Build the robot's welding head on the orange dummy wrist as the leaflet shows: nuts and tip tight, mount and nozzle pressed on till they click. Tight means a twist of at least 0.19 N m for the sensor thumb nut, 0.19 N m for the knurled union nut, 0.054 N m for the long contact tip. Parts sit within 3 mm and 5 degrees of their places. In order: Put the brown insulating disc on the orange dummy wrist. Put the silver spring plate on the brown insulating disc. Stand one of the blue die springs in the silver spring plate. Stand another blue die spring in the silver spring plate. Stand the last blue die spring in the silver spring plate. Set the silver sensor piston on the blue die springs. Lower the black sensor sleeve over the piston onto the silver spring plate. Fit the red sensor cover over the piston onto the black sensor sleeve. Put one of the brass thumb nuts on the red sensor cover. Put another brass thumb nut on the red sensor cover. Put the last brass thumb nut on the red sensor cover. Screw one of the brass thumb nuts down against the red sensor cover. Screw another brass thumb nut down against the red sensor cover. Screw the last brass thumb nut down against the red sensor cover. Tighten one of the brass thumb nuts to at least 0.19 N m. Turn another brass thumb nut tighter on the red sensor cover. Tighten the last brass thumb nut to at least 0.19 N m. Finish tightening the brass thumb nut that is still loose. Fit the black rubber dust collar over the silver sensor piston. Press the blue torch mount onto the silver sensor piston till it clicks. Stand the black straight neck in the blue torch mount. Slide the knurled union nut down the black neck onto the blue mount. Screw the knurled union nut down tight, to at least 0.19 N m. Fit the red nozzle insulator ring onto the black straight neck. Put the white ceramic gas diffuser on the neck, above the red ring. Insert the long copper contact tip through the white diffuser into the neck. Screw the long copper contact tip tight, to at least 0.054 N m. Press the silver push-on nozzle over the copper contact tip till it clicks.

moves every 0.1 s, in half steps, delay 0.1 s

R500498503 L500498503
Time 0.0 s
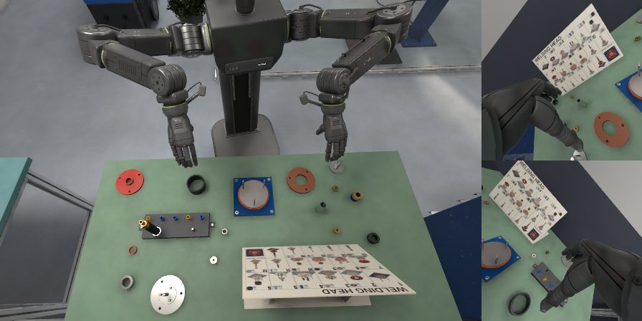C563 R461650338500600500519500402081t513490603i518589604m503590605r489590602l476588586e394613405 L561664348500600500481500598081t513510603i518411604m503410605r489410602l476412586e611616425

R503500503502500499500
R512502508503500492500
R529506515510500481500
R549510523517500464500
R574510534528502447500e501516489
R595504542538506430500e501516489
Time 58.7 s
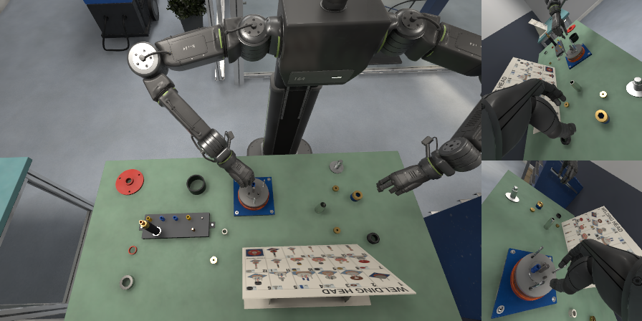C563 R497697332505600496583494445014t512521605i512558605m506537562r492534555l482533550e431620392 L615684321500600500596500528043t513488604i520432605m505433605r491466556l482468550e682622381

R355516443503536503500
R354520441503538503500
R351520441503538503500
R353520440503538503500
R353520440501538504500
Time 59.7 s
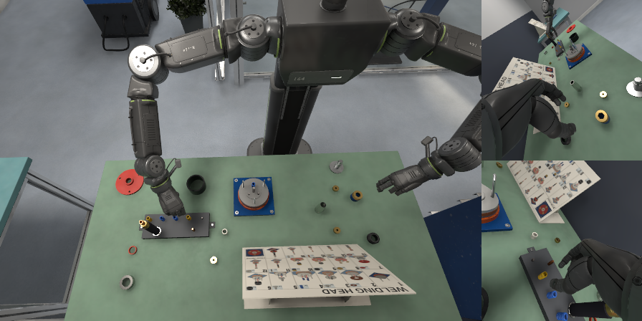C563 R440706309502600500547499412014t512521605i512558605m506537562r492534555l482533550e431621391 L615684321500600500596500528043t513488604i520432605m505433605r491466556l482468550e682622382

R456560483
R482548494
hold
hold
hold
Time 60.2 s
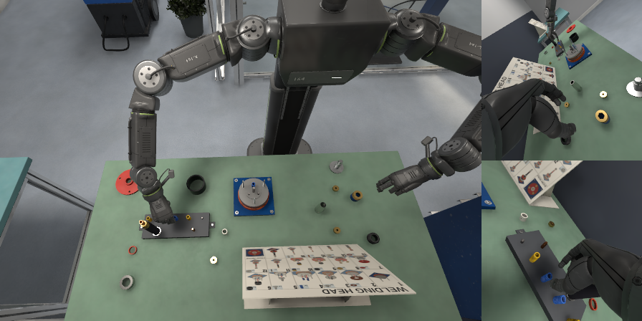C563 R432715306500600500541500409014t512521605i512558605m506537562r492534555l482533550e434626384 L615684321500600500596500528043t513488604i520432605m505433605r491466556l482468550e682622382

hold
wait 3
R504496502
hold
hold
hold
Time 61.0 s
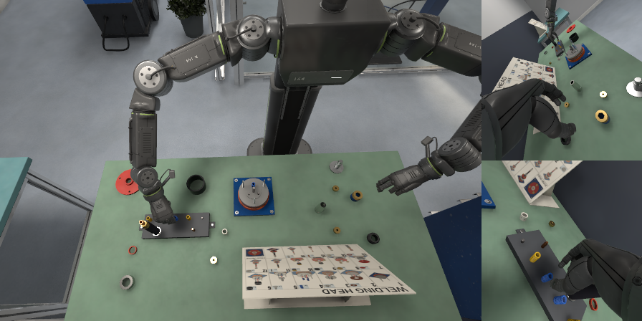C563 R432715306500600500541500409014t512521605i512558605m506537562r492534555l482533550e434626383 L615684321500600500596500528043t513488604i520432605m505433605r491466556l482468550e682622382

hold
R498518501
R498534501
R498544501
R500542503
R500528503e509530492
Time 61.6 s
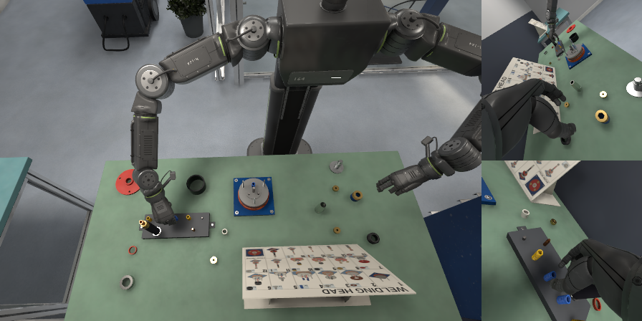C563 R432719305500600500541500409014t512521605i512558605m506537562r492534555l482533550e435629382 L615684321500600500596500528043t513488604i520432605m505433605r491466556l482468550e682622382

hold
R501506504
Rt500504500i500498500
R501500502t500506500i500496500
Rt500506500i500496500
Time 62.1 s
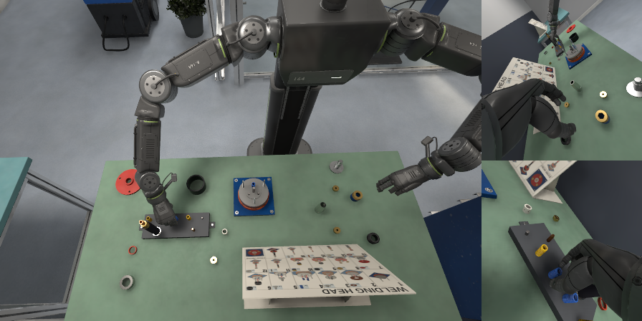C563 R432723306500600500541500409013t512522605i512557605m506537562r492534555l482533550e436632381 L615684321500600500596500528043t513488604i520432605m505433605r491466556l482468550e682622382

Rt500506500i500496500
Rt500505500i500496500
Rt500505499i500496500
Rt500501499i500495500
Rt501505499i501497499
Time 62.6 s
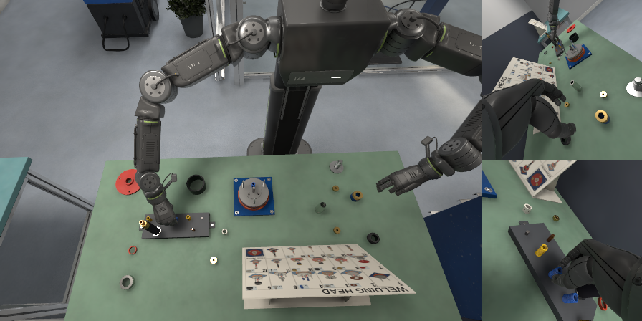C563 R432723306500600500541500409003t512529605i513552606m506537562r492534555l482533550e436633381 L615684321500600500596500528043t513488604i520432605m505433605r491466556l482468550e682622382

Rt501509497i501492497m500500498r500500498l501500499
Rt502514496i502489496m500500497l501500498
Rr500500497
Rt501513496i502489496m500500497l501500498
Rr500500498l500500498
